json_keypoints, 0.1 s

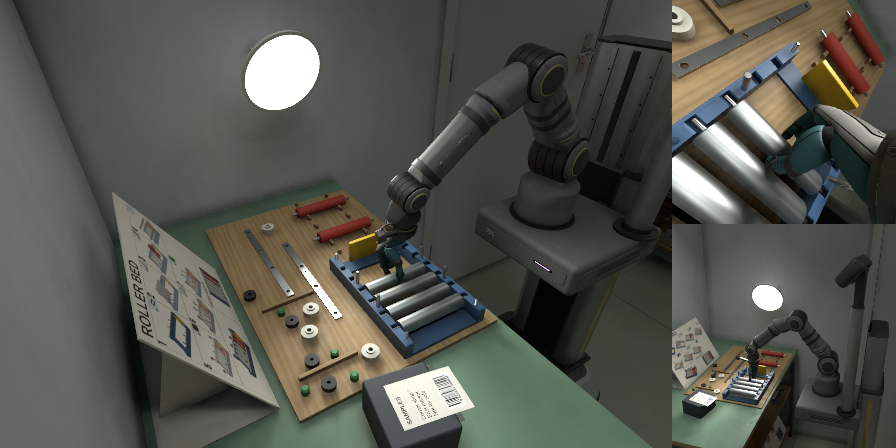R 482 -21 37, 0 45 -89, 3 -89 -45, 15, tips 13 20 104, 13 57 105, 5 38 53. Base. Camera 902 542 647, -37 -74 -55, -88 47 -4
{"arm": {"points": [482.6, -75.5, 143.4, 481.6, -5.5, 44.4, 482.5, -36.5, 28.6], "thumb": [13.0, 19.8, 104.4], "index": [12.5, 56.8, 105.3], "middle": [5.3, 37.8, 52.9]}, "base": [0.0, 0.0, 0.000]}

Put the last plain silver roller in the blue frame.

{"arm": {"points": [482.7, -75.9, 143.1, 481.7, -5.3, 44.4, 482.6, -37.5, 28.0], "thumb": [12.9, 19.3, 104.4], "index": [12.3, 57.4, 105.1]}}
